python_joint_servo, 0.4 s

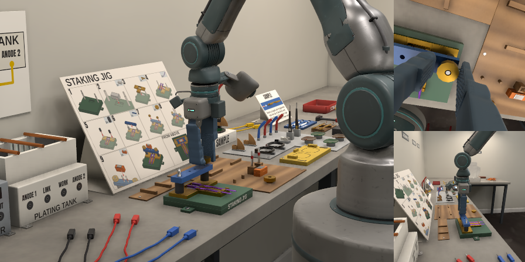R joints -3 29 112 -6 38 164, 535 15 77, 2 -6 -100, 40 -91 6, 35. Torso joints 139. Base. Camera -689 866 454, 81 -55 -21, -56 -83 -1
arm.servo_j([-0.059, 0.514, 1.956, -0.097, 0.658, 2.862])
arm.gripper.move(0.035)
torso.move(0.139)
base.move(0.000, 0.000, 0.000)

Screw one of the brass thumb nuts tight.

arm.servo_j([-0.062, 0.503, 1.981, -0.058, 0.572, 1.953])
